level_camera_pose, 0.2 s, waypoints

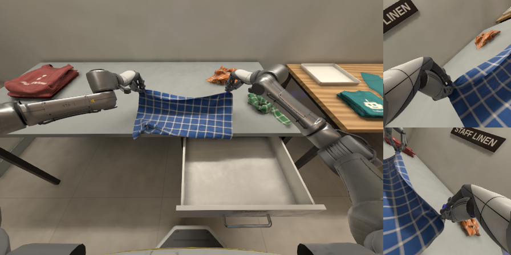R 199 434 646, -23 92 31, -54 -39 74, 0, tips 18 48 135, 28 57 136, 6 52 134, -12 51 132. L -264 434 643, 12 92 37, -29 39 -87, 0, tips 18 -44 133, 25 -60 135, 6 -59 135, -11 -55 131. Base. Head 0 49. Camera 1367, 0 75 66, 100 0 0
R550609412477592531446461574000t500500500i500500500m500500500r500500500 L434608411512592537471539413000t500500500i500500500m500500500r500500500 B500500500 E500500

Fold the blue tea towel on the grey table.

R550608411t502518493i495485494m500498499r500501500 L434608410t501487495i498509496m500504498 B507500500
